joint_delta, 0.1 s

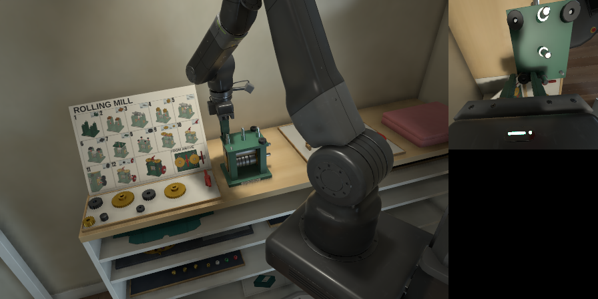R joints 3 36 96 0 48 119, 504 -89 150, 0 0 -100, -84 54 0, 31. Torso joints 478. Camera -110 457 629, 63 -55 -55, -70 -71 -9

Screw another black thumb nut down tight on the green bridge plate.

R499501499499502211500
